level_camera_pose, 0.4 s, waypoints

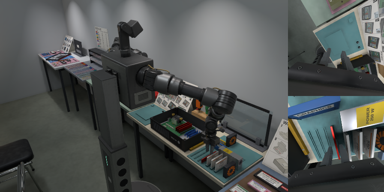R 349 983 1239, -1 100 0, 57 0 -82, 22. L -64 821 1914, 0 100 0, 100 0 -8, 33. Base. Camera 1054, -3 42 91, 100 7 0
R587746560499600500557500418022 L484705728500600500600500492033 B500500500

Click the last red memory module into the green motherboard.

R587754559500600500556500417022 L484706729500600500600500492034
